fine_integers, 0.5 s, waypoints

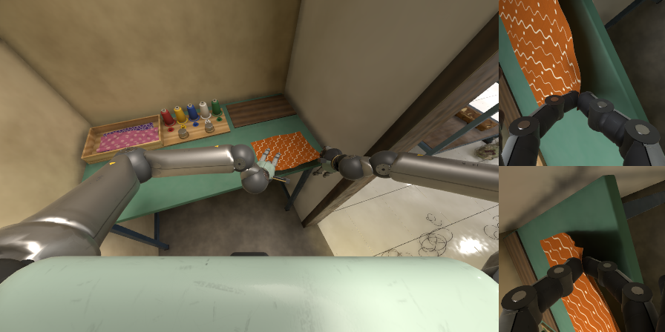R 569 -323 874, 71 -3 -70, -70 4 -71, 0, tips 0 -7 146, 23 88 141, 0 6 148, -23 82 144. L 498 -77 870, 62 -26 -74, -69 28 -67, 0, tips 0 4 145, 23 -78 145, 0 -8 148, -23 -82 143. Base. Head 0 56. Camera 123 -1 1461, 56 0 -83, 0 -100 0
56927,-32293,87395,-17124,18005,-7516,0,0,-727,14552,2303,8799,14072,0,590,14841,-2303,8176,14356,49793,-7717,87041,-14591,21718,-8405,0,0,448,14472,2303,-7775,14457,0,-763,14848,-2303,-8209,14322,0,0,0,8,9769

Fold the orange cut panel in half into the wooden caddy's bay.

59570,-30942,93401,-16419,18681,-6975,0,0,972,13657,2303,8931,14016,0,-2226,13192,-2303,7719,14521,53508,-6393,93048,-13386,22219,-7963,0,0,-452,14072,2303,-7775,14553,0,1240,13845,-2303,-7898,14484,2,6,-1,6,9770
